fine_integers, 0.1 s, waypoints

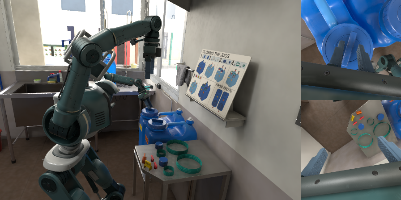R 352 -24 1316, 0 0 -100, 0 100 0, 110. L 292 543 946, 52 -15 -84, -30 -95 -1, 28. Base. Camera 467 -880 1482, -12 94 -32, 99 14 6
35153,-2361,131632,10,31410,12,11000,29154,54321,94596,29086,-4536,8606,2808,0,0,0

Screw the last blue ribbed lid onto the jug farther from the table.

35180,-2374,131604,10,31411,19,11000,29181,54619,94834,30896,2834,7583,2808,41,2,-1
